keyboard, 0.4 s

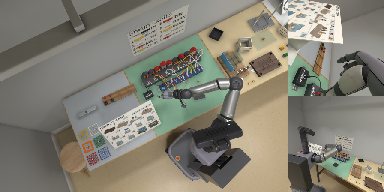R 14 1447 403, -28 91 31, -96 -25 -12, 61, tips 13 -11 103, 13 89 104, 5 36 62, -8 34 55. Base. Camera 1687, -9 96 27, 100 9 0

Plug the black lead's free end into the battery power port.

esc
